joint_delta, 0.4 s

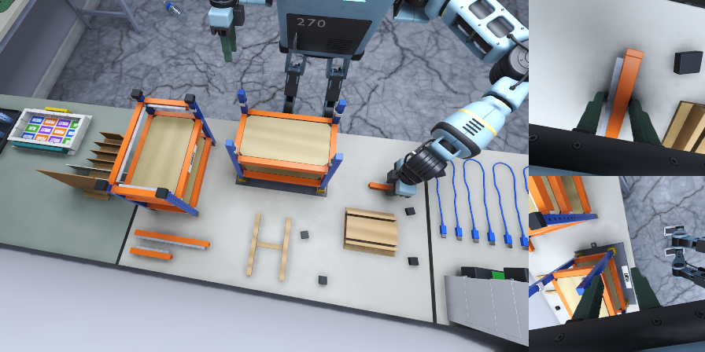R joints 151 65 -94 137 -68 95 -18, 339 -256 329, 20 0 -98, -98 -2 -20, 39. L joints 111 45 -112 86 -90 66 129, 542 308 18, 0 0 -100, 100 -2 0, 36. Torso joints 435. Base. Camera 858 -38 834, -33 -11 -94, -19 98 -5

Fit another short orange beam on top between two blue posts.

L499499500499499499500464 B500500500
